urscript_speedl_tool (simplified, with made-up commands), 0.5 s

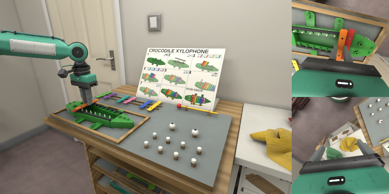R 317 55 214, 0 100 0, -57 0 82, 110. L -261 257 633, 0 100 0, -85 0 53, 21. Base. Camera 336, -1 36 93, 100 4 0

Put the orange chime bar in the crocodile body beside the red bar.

right: speedl(in_tool([0.000, 0.000, 0.000, 0.00, 0.00, 0.00]), a=5)
right: rq_move(0)
left: speedl(in_tool([0.000, 0.000, 0.016, 0.00, 0.00, 0.00]), a=5)
left: rq_move(254)
set_base([0.000, 0.000, 0.000])
